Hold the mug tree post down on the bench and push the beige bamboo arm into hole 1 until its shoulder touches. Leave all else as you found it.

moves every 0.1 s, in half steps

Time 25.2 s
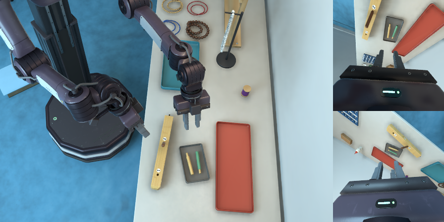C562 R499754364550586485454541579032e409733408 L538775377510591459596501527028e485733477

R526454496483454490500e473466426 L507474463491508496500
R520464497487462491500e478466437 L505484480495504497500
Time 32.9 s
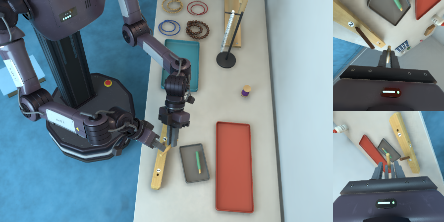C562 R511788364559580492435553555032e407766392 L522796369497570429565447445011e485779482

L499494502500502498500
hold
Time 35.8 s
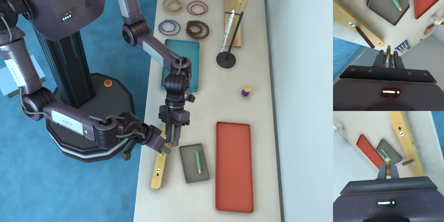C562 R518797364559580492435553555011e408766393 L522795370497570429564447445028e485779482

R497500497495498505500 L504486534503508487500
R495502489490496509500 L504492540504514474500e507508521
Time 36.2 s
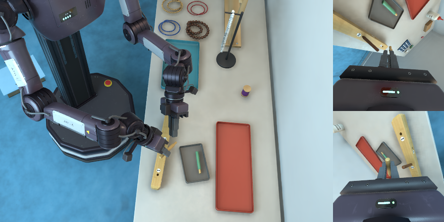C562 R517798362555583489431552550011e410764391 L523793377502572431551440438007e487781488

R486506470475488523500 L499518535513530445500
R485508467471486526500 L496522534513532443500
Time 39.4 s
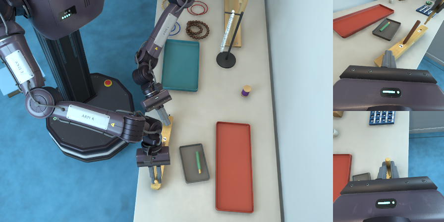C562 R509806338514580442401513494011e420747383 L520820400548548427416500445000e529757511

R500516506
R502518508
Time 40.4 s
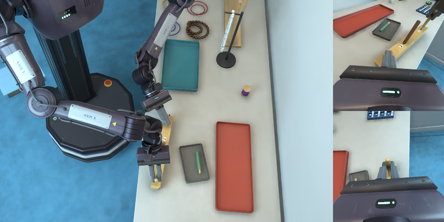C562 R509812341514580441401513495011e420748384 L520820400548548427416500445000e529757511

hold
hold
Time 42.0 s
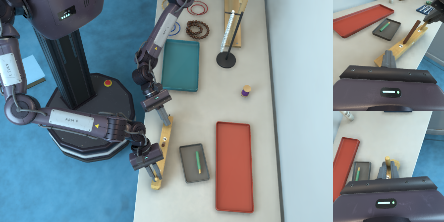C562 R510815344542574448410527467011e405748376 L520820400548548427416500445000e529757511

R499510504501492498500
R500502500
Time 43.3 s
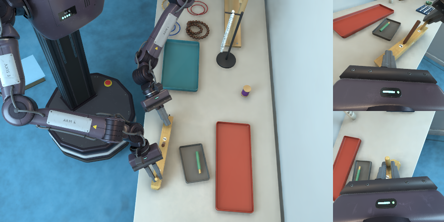C562 R510815343544574449411528465020e403747376 L520820400548549427416500445000e529757511

R502498500 L497538511
hold
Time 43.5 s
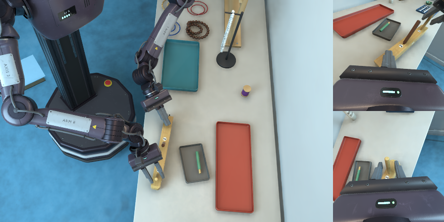C562 R510815343544574449411528465034e403747376 L520820400548549427416500445000e529757511

hold
hold
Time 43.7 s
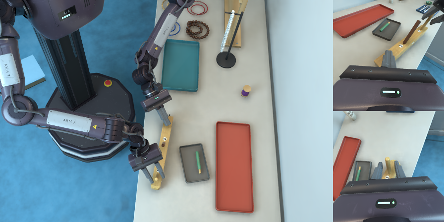C562 R510815343544574449411528465034e403747376 L520820400548549427416500445000e529757511

R499496502 L497532511509500504500
R495488505 L497524511
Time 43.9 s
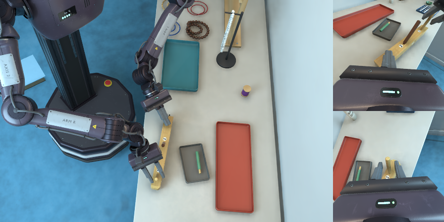C562 R510814344544574449411528465034e403747375 L520820400548549427416500445000e529757511

R492478510 L497508511507500502500
R487468516 L495490512504500501500
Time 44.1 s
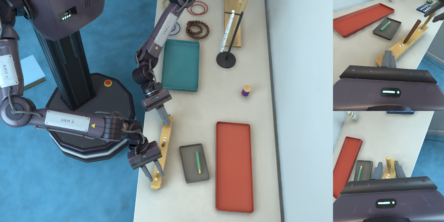C562 R509811345544574449411528465034e401747375 L520820401548550427416500445000e529757512

R484454520 L489466513500500500500
R481444521 L486446518
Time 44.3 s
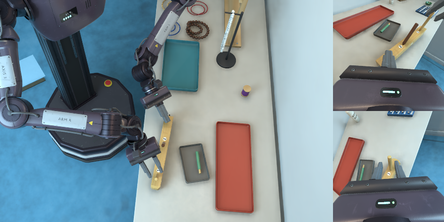C562 R508808346544574449411528465034e399746374 L520817402548549427416500445000e530756513

R481446521 L481448523498500499500
R484454516 L483458523
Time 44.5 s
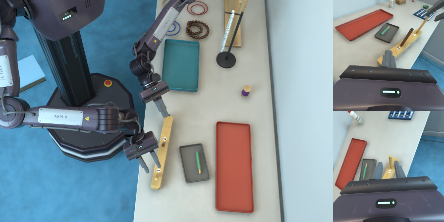C562 R506800349544574449411528465034e397746373 L517810405548548427416500446000e532754515

R490468511 L486472520
R494478508 L491484515
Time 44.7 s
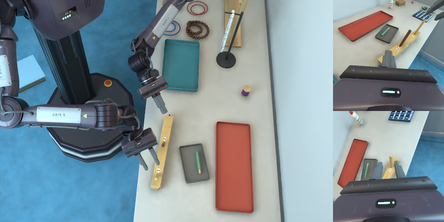C562 R505797350544574449411528465034e396745373 L516807407548548427416500446000e532753516

L494492508
hold
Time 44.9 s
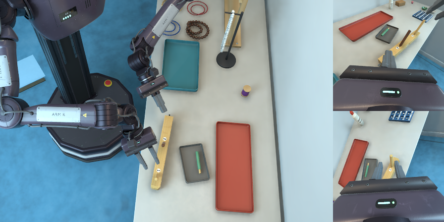C562 R505796350544574449411528465034e396745373 L516807408548548427416500445000e532752517

hold
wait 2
R499498502
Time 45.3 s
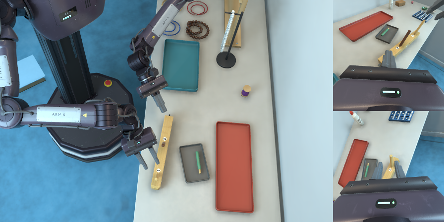C562 R505796350543574449411528465034e396745373 L516807408548548427416500445000e532752517

R497498505 L496502499
hold
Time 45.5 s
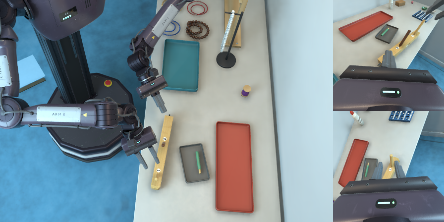C562 R505796350544574449411528465034e396745373 L516807408548548427416500445000e532753516

hold
hold
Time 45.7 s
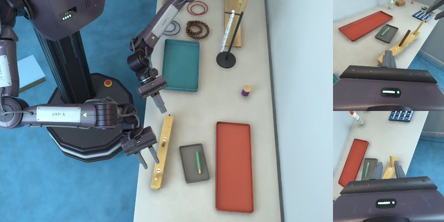C562 R505796350544574449411528465034e396745373 L516807407548548427416500445000e532753516

hold
hold
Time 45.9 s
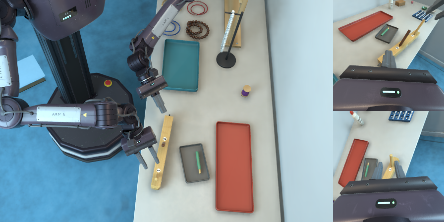C562 R505796350543574449411528465034e396745373 L516807407548548427416500445000e532753516

hold
hold
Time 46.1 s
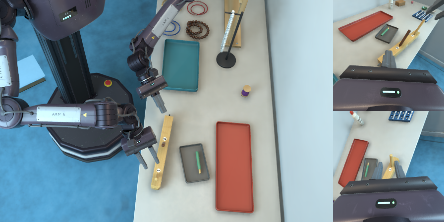C562 R505796350543574449411528465034e396745373 L516807407548548427416500445000e532753516

hold
hold
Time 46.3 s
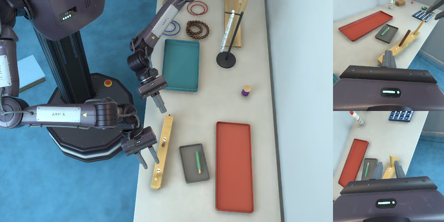C562 R505796350543574449411528465034e396745373 L516807407548548427416500445000e532753516

done
